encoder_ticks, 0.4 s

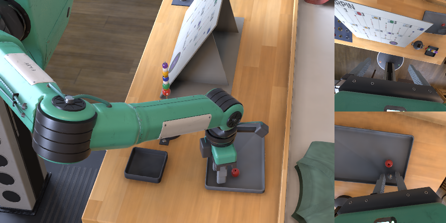R joints 104 48 -123 98 -84 67 26, 603 -306 869, 1 0 -100, 33 -94 0, 30. L joints 120 31 -81 112 -57 102 -94, 420 80 1219, 0 0 -100, 0 -100 0, 110. Torso joints 606. Camera 652 -1160 1901, -14 70 -70, 99 16 -3
3230,2594,654,3160,1095,2805,2349,30,3410,2401,1127,3320,1401,3205,983,110,606

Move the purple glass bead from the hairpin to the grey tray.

3280,2601,650,3184,1123,2835,2353,30,3410,2401,1127,3321,1401,3205,983,110,605
